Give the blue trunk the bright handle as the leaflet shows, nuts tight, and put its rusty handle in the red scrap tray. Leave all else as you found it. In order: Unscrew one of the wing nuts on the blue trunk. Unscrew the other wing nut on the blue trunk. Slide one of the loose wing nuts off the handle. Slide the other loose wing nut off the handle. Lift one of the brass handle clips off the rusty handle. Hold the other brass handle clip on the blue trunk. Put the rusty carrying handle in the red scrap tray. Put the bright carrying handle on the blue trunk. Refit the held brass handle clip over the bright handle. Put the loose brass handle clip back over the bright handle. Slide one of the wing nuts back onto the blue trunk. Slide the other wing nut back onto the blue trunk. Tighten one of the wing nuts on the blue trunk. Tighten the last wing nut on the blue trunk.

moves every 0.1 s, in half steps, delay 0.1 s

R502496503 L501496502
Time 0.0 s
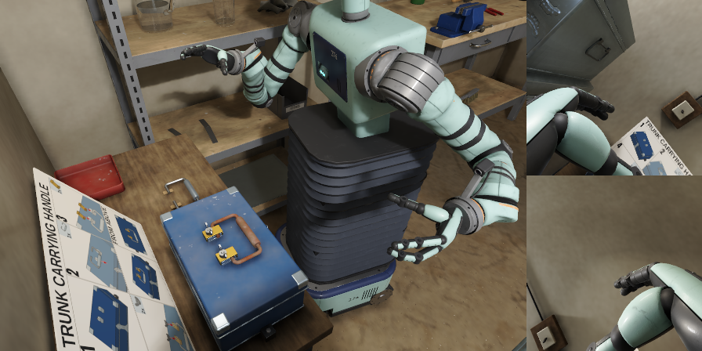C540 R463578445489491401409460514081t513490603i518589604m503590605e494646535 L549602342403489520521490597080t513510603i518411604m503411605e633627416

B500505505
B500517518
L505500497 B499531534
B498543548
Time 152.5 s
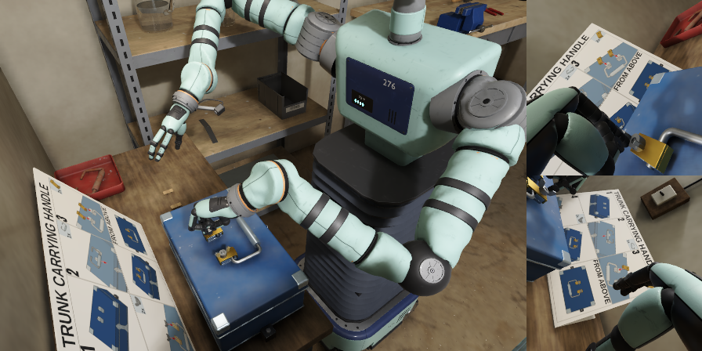C540 R437625422464591478470467410081t513490603i518586605m503589605e470555515 L466636366471596498595529507000t517463567i515464603m505464562e564623336

L504498526i499496501
L510498524i499495501
L515498521i499495501
L518496519i499496501
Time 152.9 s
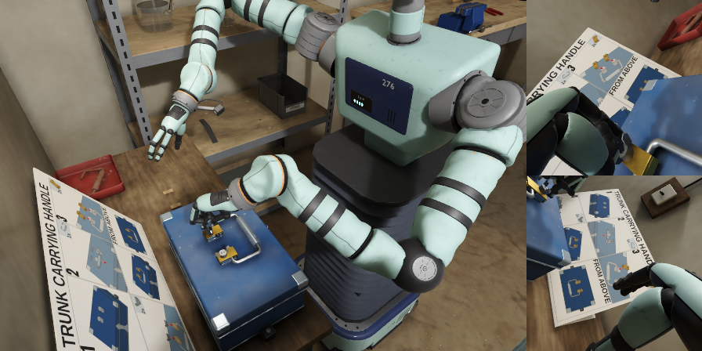C540 R436625422464591478470467410081t513490603i518586605m503589605e470555515 L466636370471596498595529507000t517463567i514459605m505464562e563624338

L520496511
L522498506
L520498498i499500500
L517498493i500501500
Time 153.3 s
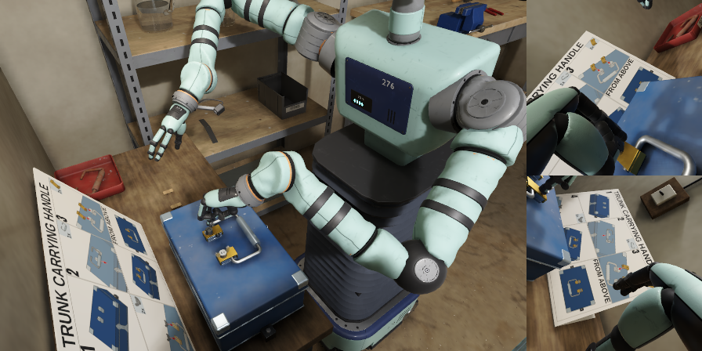C540 R436625422464591478470467411081t513490603i518586605m503589605e470555515 L469636373470596498595530507000t518463567i514456606m505464562e564626338

L514496487i500503499
L510496482e509490483
L506496478e507488484
L500496477i500505499
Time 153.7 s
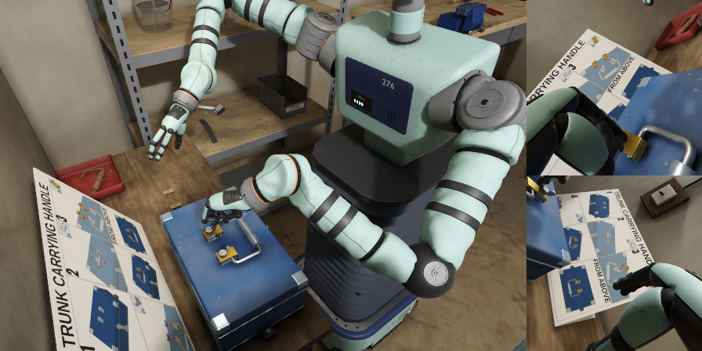C540 R436625422464591478470467411081t513490603i518586605m503589605e470555515 L472636371471596498595529507000t518463567i514457605m505464562e567625336

L495498475i501505498
L491498477i500501500
L494496485i499500500
hold
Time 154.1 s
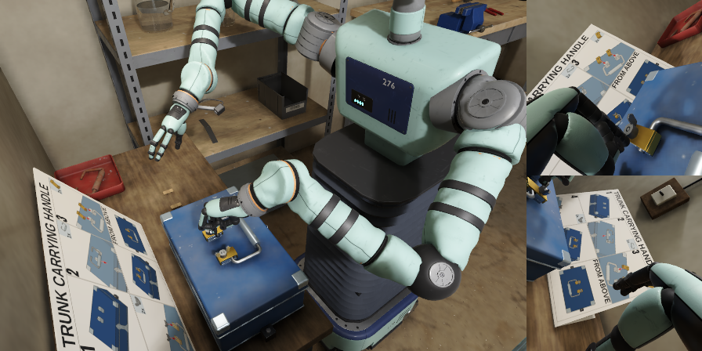C540 R437625422464591478470467410081t513490603i518586605m503589605e470555515 L470636366471596498595529507000t517463567i515464603m505464562e567624334

Li499498501
Li499497501
L500496500
L494496497i499496501
